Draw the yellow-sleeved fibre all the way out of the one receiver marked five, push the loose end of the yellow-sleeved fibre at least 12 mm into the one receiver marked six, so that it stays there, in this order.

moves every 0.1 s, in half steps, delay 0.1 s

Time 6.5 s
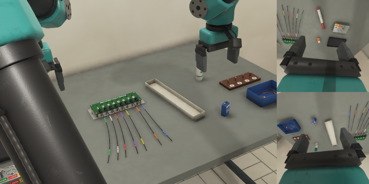C531 R549607459499600500408500462094 L432595415500600500408500461094

hold
R496502501
R487504504500500500491
R472508510503500501500
R456514515504498501484
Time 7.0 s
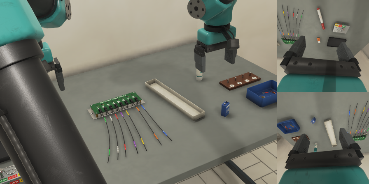C531 R547608460499600501408500462085 L432595415500600500408500461094

R435522520505498503500
R418526526505498503485
R407530531507498502500
R401532531508498504484
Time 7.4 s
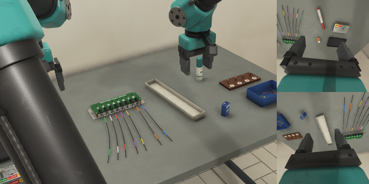C531 R532613465498600504408500460061 L432595415500600500408500461094

R399532532508498504500
R399532532508498504484
R397534533508498504500
R399532532508498504484
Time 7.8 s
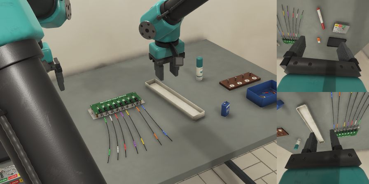C531 R510620472496599509409500459036 L432595415500600500408500461094

R400532534508498504500
R400532534510498505484
R403536531510498505500
R410542528508498504495
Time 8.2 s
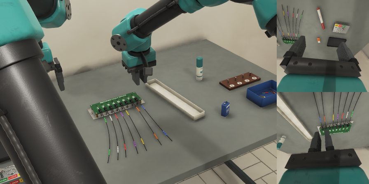C531 R488627479493599515409500458011 L432595415500600500408500461094

R430552524505498503500
R455562515505500503500
R476562510
R491554505
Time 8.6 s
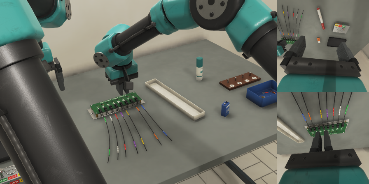C531 R475638483492598518410500457010 L432595415500600500408500461094

R499540503
R500522500
R499510498
hold
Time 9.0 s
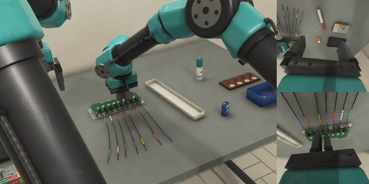C531 R474646484491598519410500457010 L432595415500600500408500461094

R500500500
hold
hold
R502504499
R504508499
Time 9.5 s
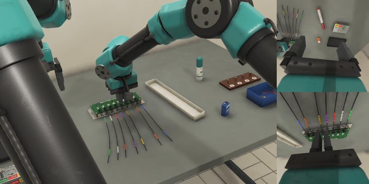C531 R475646484491598519410500457010 L432595415500600500408500461094

R505514496
R506520494
R507530496
R506534498
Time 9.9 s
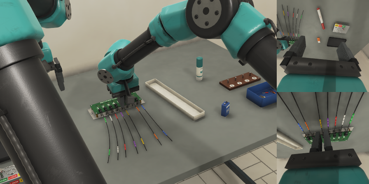C531 R476649483491598519410500457010 L432595415500600500408500461094

R504532499
R502526499
R502518499
R500512500
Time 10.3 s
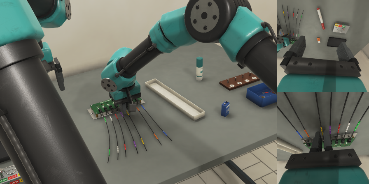C531 R476656482491598519410500457010 L432595415500600500408500461094

hold
hold
R500498500500500500490
hold
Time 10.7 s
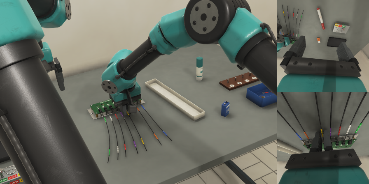C531 R476657483491598519410500457005 L432595415500600500408500461094

hold
hold
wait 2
R501500497
R503500495
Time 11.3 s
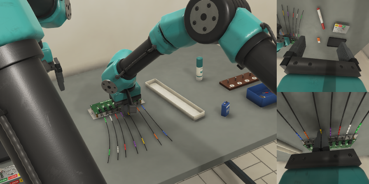C531 R476657482491598519410500457000 L432595415500600500408500461094

R504500492
R504500488
R506500487
R506500487
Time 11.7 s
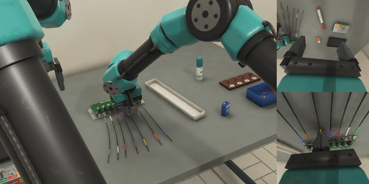C531 R477657480491598519410500457000 L432595415500600500408500461094

R508500487
R511500488
R515500493
R516500497
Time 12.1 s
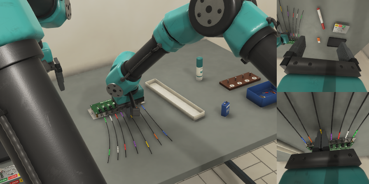C531 R479657478491598519410500457000 L432595415500600500408500461094

R515500501
R515500506
R511500509
R507500508
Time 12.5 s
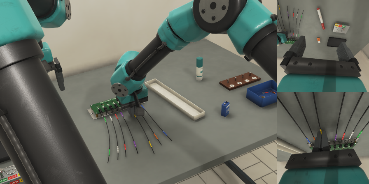C531 R483657479491598519410500457000 L432595415500600500408500461094

R503500508
R500500506
R499500504
R499500504
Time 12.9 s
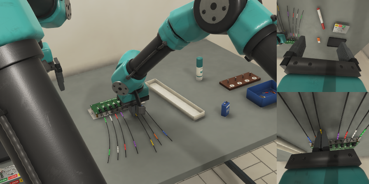C531 R483657480491598519410500457000 L432595415500600500408500461094

hold
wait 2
R498500501
R495500504
R494500508
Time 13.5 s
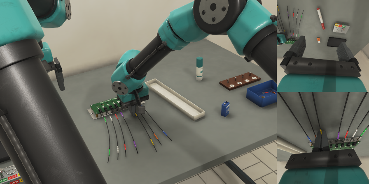C531 R483657480491598519410500457000 L432595415500600500408500461094

R496500508
R496500508
R497500509
R497502509
